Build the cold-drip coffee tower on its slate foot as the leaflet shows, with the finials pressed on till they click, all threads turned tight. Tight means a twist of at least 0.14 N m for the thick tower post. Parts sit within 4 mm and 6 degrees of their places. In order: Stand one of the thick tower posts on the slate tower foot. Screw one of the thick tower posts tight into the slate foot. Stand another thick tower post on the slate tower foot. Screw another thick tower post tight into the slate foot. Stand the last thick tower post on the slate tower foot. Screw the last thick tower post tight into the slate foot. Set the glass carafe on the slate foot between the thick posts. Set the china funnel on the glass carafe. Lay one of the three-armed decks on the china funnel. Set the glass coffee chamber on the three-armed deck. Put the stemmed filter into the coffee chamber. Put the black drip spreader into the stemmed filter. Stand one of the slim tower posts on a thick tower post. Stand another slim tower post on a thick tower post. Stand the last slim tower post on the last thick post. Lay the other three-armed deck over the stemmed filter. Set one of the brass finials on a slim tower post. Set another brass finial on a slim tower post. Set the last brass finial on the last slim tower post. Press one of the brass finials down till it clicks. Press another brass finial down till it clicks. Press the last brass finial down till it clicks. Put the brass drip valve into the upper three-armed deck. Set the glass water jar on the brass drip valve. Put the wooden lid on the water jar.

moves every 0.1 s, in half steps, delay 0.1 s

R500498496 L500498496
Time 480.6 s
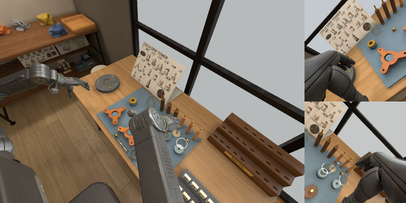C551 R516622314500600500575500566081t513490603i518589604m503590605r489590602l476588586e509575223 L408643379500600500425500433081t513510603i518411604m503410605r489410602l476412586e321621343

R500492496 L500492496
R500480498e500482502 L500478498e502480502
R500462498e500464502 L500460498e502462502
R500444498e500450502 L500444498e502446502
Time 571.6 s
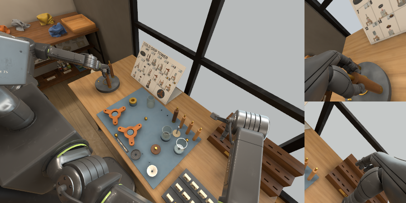C551 R578620315500600500566500575081t513490603i518589604m503590605r489590602l476588586e528590232 L428666440499600500472500404019t512476604i520446605m505444605r492464547l481465542e349598408

L500496496
hold
hold
hold
hold
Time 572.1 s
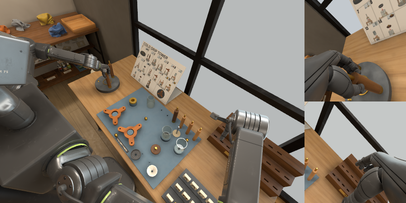C551 R578620315500600500566500575081t513490603i518589604m503590605r489590602l476588586e528590232 L428665440499600500472500404019t512476604i520446605m505444605r492464547l481465542e349598408

hold
L500498496500520500500t503483495i498510497m500511496
L498498496500544500500t503482494i498511497
L498498496498578500500t503481494
L498498494498602500500
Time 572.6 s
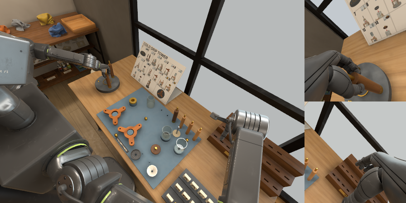C551 R578620315500600500566500575081t513490603i518589604m503590605r489590602l476588586e528590232 L427666440499600500458499409019t512476604i519446605m505444605r492464547l481465542e345598406

L496498496498614500500
L496498496500616498500t503484495i499510497
L496498498500614496500
L496498498500612496500t503486496i499509497m500510496
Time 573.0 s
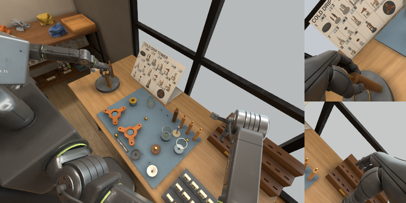C551 R578620315500600500566500575081t513490603i518589604m503590605r489590602l476588586e528590232 L427666440497600499411497455018t512476604i520446605m505444605r492464547l481465542e341599403

L498498500498614496500e542502521
L498498500498620498500m500509497
L500498498498624498500t502486496
L500498498498626498500e593508539
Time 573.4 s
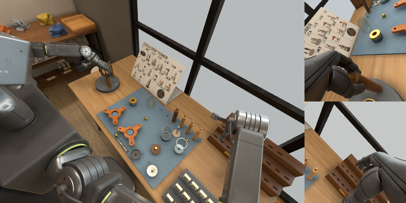C551 R578620315500600500566500575081t513490603i518589604m503590605r489590602l476588586e528590232 L427666440498600500403498523019t513476604i520446605m506444605r492464547l481465542e350600408

L500498498498618498500
L500498498498606498500e596500529
L500498498498576500500
L498498498500542500500
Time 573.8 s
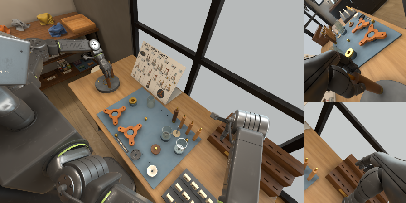C551 R578620315500600500566500575081t513490603i518589604m503590605r489590602l476588586e528590232 L427666440500600500439500579019t514477605i520446605m506445605r492464547l481465542e365600413

hold
L498498498t499485496i499508498m500506498
hold
Lt499486496i499507498
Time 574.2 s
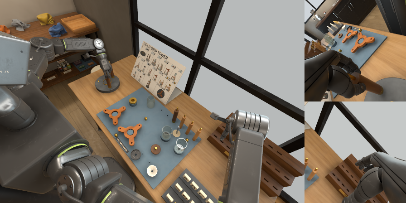C551 R578620315500600500566500575081t513490603i518589604m503590605r489590602l476588586e528590232 L427666440500600500449500586019t514477605i520446605m506445605r492464547l481465542e367600413

Lt500493499i499503499m500503499
L498500498500496500500t501500500i500500499m500500499
L498500498500484500500t501501500i500499500m500499500
L498500498500468500500t500501500i500498500m500498500
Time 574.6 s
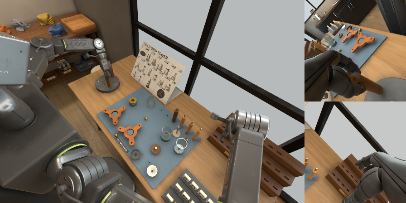C551 R578620315500600500566500575081t513490603i518589604m503590605r489590602l476588586e528590232 L427666440499600500446499584022t514479605i520445605m506444605r492464547l481465542e366601413

Re502498504 L498498498500440500500t500502500i500498500m500498500e452490489
L496498498500412500500t500503500i500497500m500497500
L496498498502390500500i500497500
L496498498502378498500m500498500r500500501l500501502
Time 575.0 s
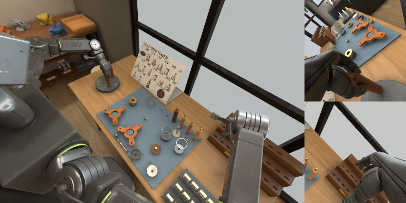C551 R578620315500600500566501575081t513490603i518589604m503590605r489590602l476588586e528590232 L427666440498600500419498559027t514481605i520443605m506442605r492464547l481465542e355599410

L498498496502378498500t499500499i500498500r500501503l500501503
L498498496502380498500
L500498496502386498500t499500500l501502503
L502496496502390496500r500500502l501501502e466506482
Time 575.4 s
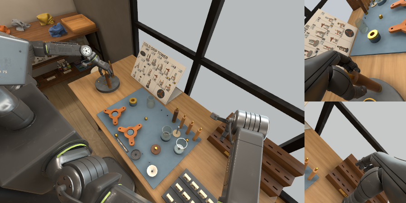C551 R578620315500600500566500575081t513490603i518589604m503590605r489590602l476588586e528590232 L426666440497600500401497490029t514482604i520440605m506440605r492465549l481466545e343598404

L502496496502390496500l501501502
L502496498504386496500
L502496500506380498500m499501500r500500502l500500501
L502496500506376500500
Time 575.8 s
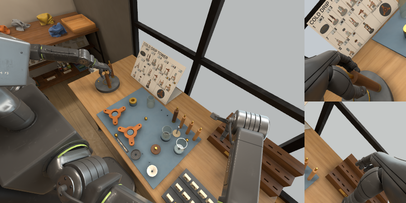C551 R578620315500600500566500575081t513490603i518589604m503590605r489590602l476588586e528590232 L427666440498600498435498424030t513482605i520440605m506439605r492465552l482468547e342599404

L502496500504374500500
L502496500504378500500r500501501e591496541
Re500496500 L504500498502382500500e615454540
L502502496502382502500e646402534
